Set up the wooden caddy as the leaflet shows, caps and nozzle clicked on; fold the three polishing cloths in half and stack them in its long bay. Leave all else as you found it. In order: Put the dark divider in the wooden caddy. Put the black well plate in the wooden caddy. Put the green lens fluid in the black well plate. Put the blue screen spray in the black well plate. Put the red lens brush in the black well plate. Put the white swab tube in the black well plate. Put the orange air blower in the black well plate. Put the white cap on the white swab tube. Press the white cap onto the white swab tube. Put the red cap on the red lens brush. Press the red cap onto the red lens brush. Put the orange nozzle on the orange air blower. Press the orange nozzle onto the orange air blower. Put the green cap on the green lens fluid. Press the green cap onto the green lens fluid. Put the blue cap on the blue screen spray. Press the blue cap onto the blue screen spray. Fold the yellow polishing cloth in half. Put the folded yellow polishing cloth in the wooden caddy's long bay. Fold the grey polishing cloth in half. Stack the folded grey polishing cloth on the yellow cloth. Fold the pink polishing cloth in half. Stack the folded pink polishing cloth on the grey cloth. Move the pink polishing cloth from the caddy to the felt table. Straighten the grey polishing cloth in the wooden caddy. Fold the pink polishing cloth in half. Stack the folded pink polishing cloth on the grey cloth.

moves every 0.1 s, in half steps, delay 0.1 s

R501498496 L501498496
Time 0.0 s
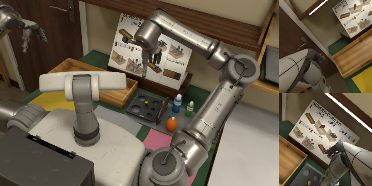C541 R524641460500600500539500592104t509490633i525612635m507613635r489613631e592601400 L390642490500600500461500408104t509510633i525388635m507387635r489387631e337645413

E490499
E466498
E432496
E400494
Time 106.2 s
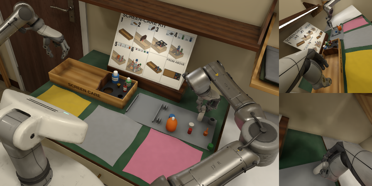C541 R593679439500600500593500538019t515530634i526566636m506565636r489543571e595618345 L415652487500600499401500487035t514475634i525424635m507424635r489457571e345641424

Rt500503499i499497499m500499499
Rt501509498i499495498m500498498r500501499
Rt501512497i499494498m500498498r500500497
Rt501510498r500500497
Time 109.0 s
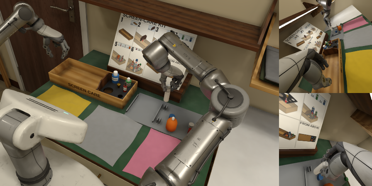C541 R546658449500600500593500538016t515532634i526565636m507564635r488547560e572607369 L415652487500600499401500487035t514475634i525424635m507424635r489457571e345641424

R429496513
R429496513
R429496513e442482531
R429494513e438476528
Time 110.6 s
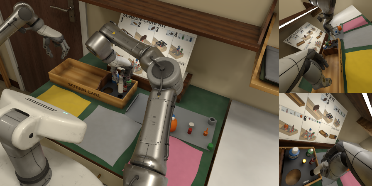C541 R495663461500600500593500538016t515532634i526565636m507564635r488547560e532604389 L415652487500600499401500487035t514475634i525424635m507424635r489457571e346641424

hold
R500504496
R501498497
hold
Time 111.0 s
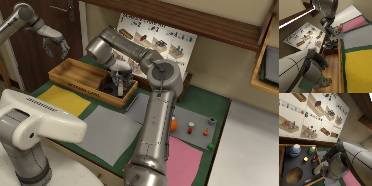C541 R494666461500600500593500538016t515532634i526565636m507564635r488547560e532605390 L415652487500600499401500487035t514475634i525424635m507424635r489457571e345641424

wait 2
R501500497501500502500
R503502497503500501500
R503504497503500503500i498491497m499496499
R503506497504500505500
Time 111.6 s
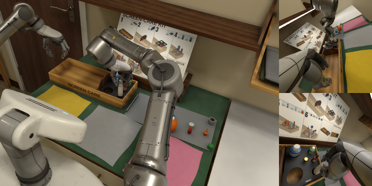C541 R495667461499600501592500538016t515532634i526565636m507564635r488547560e533605390 L415652487500600499401500487035t514475634i525424635m507424635r489457571e346641424

R504508498503500503500
R504510498503500501500
R501510497
R501510497
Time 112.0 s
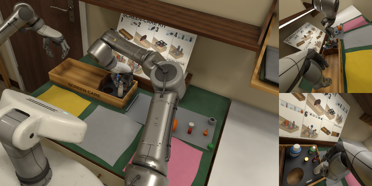C541 R495669461498600503592501538016t515532634i526565636m506563635r488547560e535607390 L415652487500600499401500487035t514475634i525424635m507424635r489457571e346641424

R501508497
R501504497
hold
R501500497
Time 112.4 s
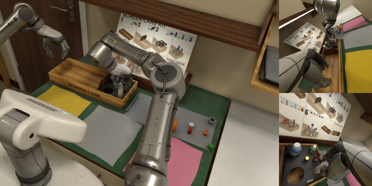C541 R495671461498600503593501538016t515532634i526565636m506563635r488547560e535607390 L415652487500600499401500487035t514475634i525424635m507424635r489457571e346641424

hold
R501498497
hold
R501500497
R501506497
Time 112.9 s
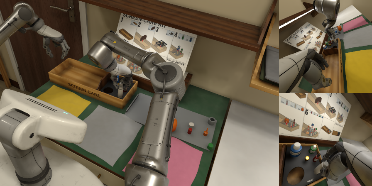C541 R495671461498600504593501538016t515532634i526565636m506563635r488547560e535607390 L415652487500600499401500487035t514475634i525424635m507424635r489457571e346641424

R501512497
R501516497
R501518497
R501518497
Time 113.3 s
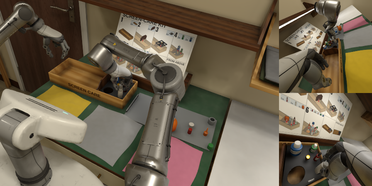C541 R495674461498600504592501538016t515532634i526565636m506563635r488547560e535609391 L415652487500600499401500487035t514475634i525424635m507424635r489457571e346641424

R500518496
R500518496
R501512497
R501506497
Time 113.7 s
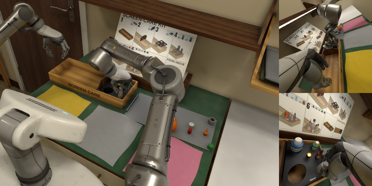C541 R495678461498600503593501538016t515532634i526565636m506563635r488547560e535611391 L415652487500600499401500487035t514475634i525424635m507424635r489457571e346641424

R501502497
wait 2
Rt502507498i499495498m500498499
Rt500499500i500499500m500499500
Ri500501500m500501500
Ri500501500
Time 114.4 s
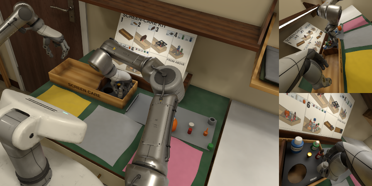C541 R495679461498600504593501538018t515530634i527565636m506564636r488547560e535611391 L415652487500600499401500487035t514475634i525424635m507424635r489457571e346641424

Rt500500499i500501500m500502500
Rt500499500i500501500m500502500
Rt499495500i500506500m500506500
Rt499493500i499510499m500510500r500498505
